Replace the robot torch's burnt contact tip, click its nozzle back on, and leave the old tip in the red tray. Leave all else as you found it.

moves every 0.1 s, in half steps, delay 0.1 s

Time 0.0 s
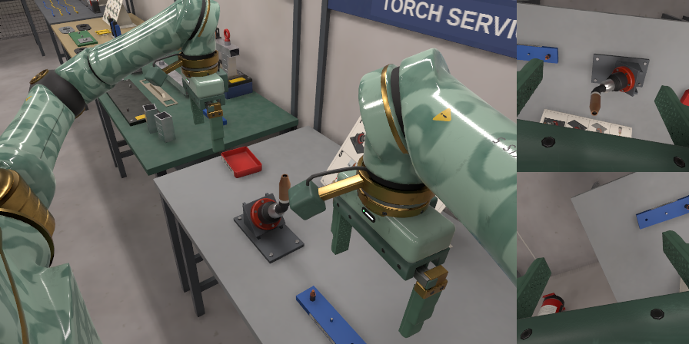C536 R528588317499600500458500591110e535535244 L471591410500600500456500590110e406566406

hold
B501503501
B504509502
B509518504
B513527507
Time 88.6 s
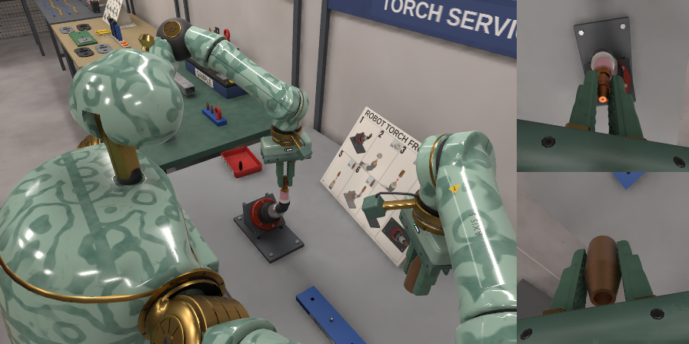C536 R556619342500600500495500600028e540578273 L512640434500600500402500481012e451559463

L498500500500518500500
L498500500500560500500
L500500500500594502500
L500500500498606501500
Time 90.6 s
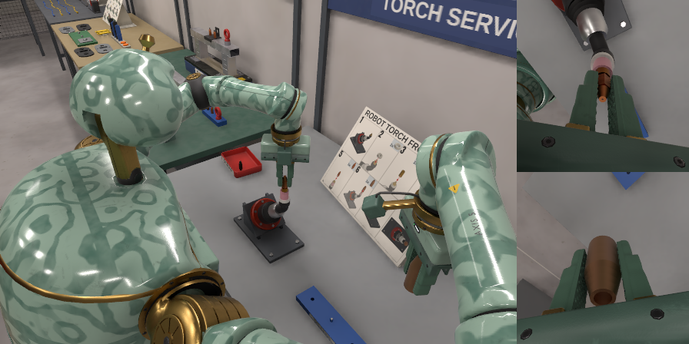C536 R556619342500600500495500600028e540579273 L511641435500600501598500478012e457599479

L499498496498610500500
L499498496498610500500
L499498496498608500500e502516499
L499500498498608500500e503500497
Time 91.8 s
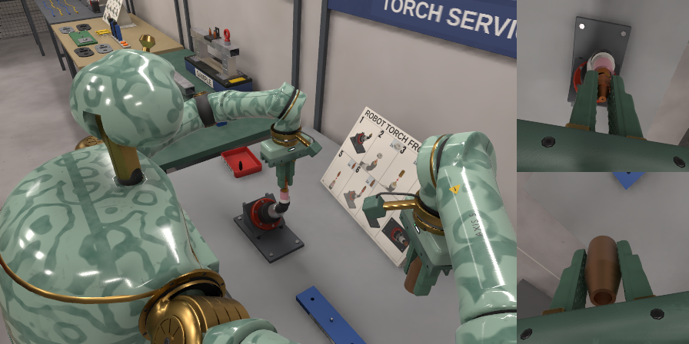C536 R557619342500600500495500600028e540579273 L511641434500600500408500460012e459610477

L500500500500514500500
hold
hold
L500500500500498500514
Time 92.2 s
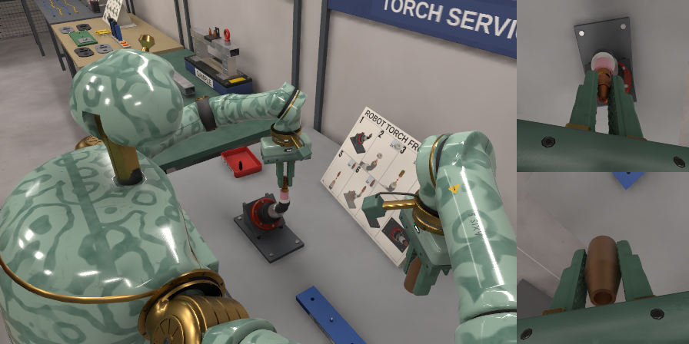C536 R556619342500600500495500600028e540579273 L511641434500600500402500481012e460612477

hold
hold
hold
L498498500500484500500
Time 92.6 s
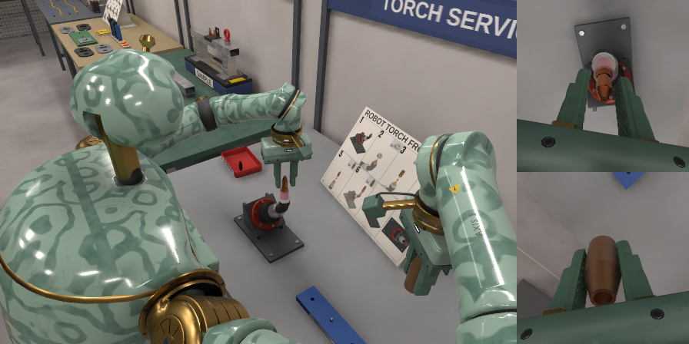C536 R556619342500600500495500600028e540579273 L512641434500600500402500480026e460612477

L498498500500440500500
L498498500500404500500
L498498500500392500500
L498498500500394500500
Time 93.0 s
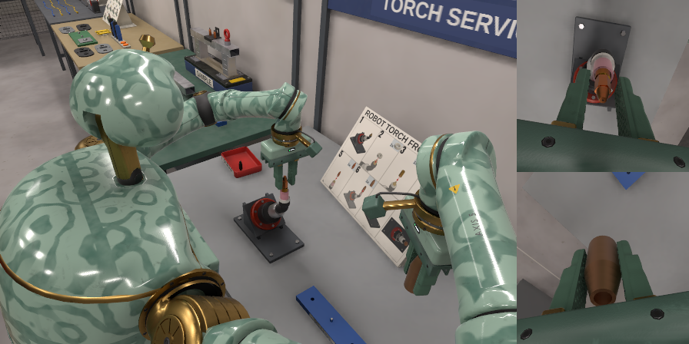C536 R556619342500600500495500600028e540579273 L511641434500600500418500442026e459608478

L500498500500394500500e491466504
L500498500500392500500
L498498500500392500500
L498498500502390500500
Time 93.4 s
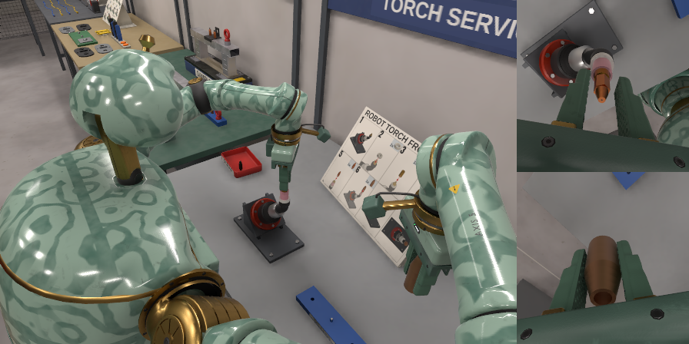C536 R556619342500600500495500600028e540579273 L512641434500600500487500401026e457599479

L498500500502392500500
L498500500500392500500
L498498500500394500500
L498498500502392500500
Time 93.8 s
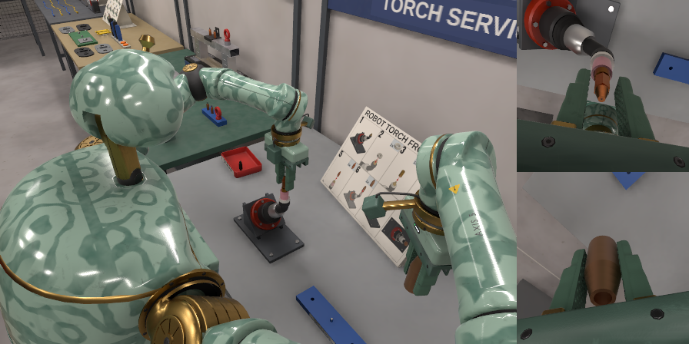C536 R556619342500600500495500600028e540579273 L511641434500600500566500425026e455590478

L500498498502392500500
L500498500500392500500
L498498500500392500500
L498498500502392500500
